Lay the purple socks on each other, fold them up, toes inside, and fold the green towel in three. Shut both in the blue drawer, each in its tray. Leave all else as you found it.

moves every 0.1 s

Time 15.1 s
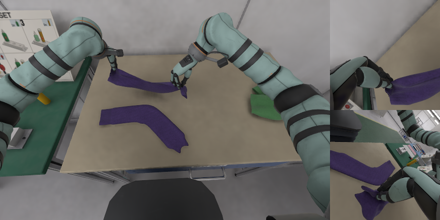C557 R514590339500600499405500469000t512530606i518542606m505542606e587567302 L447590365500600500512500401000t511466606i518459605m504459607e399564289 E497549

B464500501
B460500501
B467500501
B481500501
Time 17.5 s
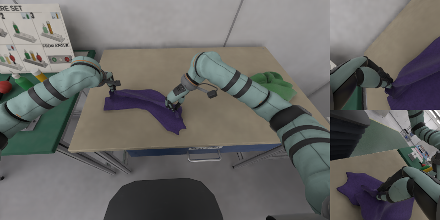C556 R509609324501600500405500469000t512530606i518542606m505542606e590581296 L443609350500600501512501401000t510465606i518460605m503458607e389574277 E497549

R491518473 L490518473
R492515477 L492515476
R493511480e497514491 L494512480
R495507485 L495508486
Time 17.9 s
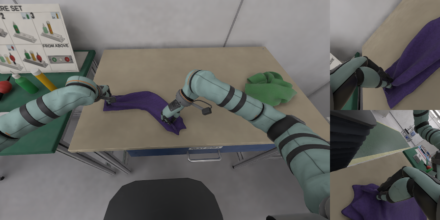C556 R505616314500600500405500469000t512530606i518542606m505542606e590588292 L439616340500600501512501401000t510465605i518460605m503458607e383577269 E497549

R497505491 L497504491
R499502496 L499501495
R501499498
hold
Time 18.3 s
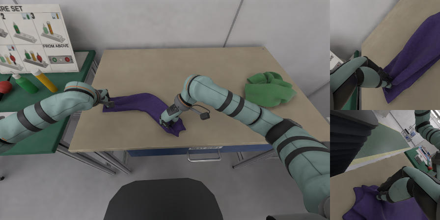C556 R505618312500600500405500469000t512530606i518542606m505542606e589590291 L438618337500600500512500401000t510465605i518460605m503458607e382577267 E497549

hold
hold
R500499499
hold
hold
R501499498
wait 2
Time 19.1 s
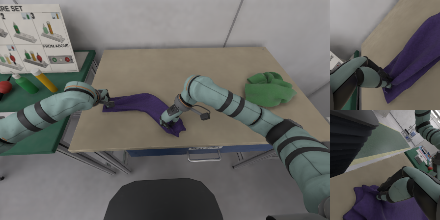C556 R505618311500600499405500469000t512530606i518542606m505542606e590590290 L438618337500600500512500401000t510465605i518460605m503458607e382577267 E497549

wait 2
Rt503528488i498483492m499491495 Lt505472488i497514493m501511494
Rt502514494i499496498m499501498 Lt504487495i499502498m500500497
Rt501495499i500513501m499511499 Lt503509500i501486501m500486499
Rt501485499i500519501m501520500 Lt503516500i499479501m501482499
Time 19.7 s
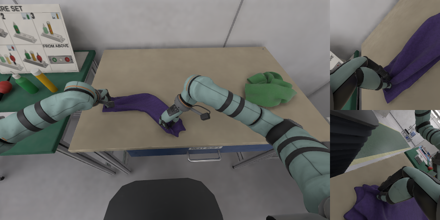C556 R505618311500600499405500469005t513530605i518547606m503548605e590590290 L438618337500600500512500401001t511466605i519454605m503451606e382577267 E497549

Rt501482499i500521499m500519499 Lt503522499i499480500m501484499
Rt500486500i500514499m500513500 Lt501518499i499485499m501488499
Rt500494500i500506499 Lt500509499i499494499
Rt500499500i500501500m500501500 Li500498500m500497500
